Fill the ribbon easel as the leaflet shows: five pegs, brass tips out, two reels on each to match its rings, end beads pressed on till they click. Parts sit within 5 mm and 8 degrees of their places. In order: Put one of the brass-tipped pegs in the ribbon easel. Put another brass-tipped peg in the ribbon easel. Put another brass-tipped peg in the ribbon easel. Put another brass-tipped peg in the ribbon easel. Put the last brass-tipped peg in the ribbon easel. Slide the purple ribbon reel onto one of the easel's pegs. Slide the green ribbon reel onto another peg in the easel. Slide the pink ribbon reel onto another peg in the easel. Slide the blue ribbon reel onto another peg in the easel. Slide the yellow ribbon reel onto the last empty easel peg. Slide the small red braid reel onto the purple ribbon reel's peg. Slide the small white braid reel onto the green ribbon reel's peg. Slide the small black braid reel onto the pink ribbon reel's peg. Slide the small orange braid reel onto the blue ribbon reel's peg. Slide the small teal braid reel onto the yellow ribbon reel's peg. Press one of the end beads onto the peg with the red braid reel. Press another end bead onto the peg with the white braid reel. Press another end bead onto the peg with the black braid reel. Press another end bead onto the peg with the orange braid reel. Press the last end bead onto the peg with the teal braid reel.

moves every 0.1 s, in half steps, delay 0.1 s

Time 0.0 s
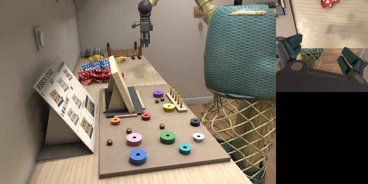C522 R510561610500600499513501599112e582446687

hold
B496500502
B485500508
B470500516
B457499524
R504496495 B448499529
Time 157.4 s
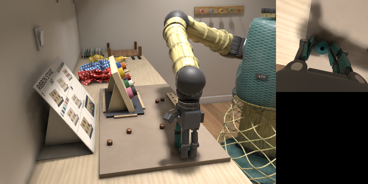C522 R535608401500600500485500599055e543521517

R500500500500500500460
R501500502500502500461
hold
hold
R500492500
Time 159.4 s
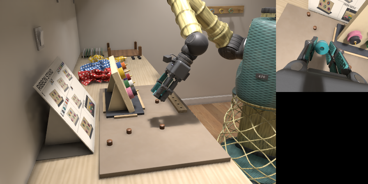C522 R516579456435576489484500599037e549476569

R463466591495500535500
R462468592495500535500
R460470593497502534500e508484565
R458470590496502533500
R457474581496502528500
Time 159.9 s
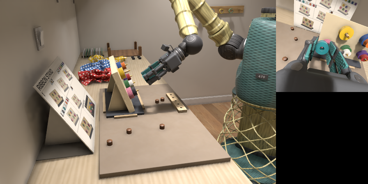C522 R507571479417553486484500599037e552471584

R457478572496502525500
R462486553498502520500
R470494532500502512500
R480498514500502507500
R491500505500500504500
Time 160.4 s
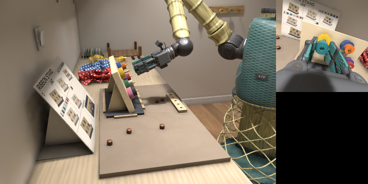C522 R496567496408535486485500599037e551471598

hold
hold
hold
R495502499
R487504498
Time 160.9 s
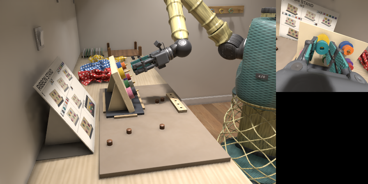C522 R495567496407534485484499599037e551472598

R485504498
R484504496
R479508496
R475510496
R475510496
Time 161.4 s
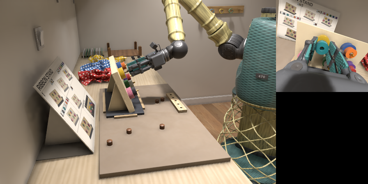C522 R490569496407534486484500599037e550473597

R480508498
R487504498
R492502498
R495502499
hold
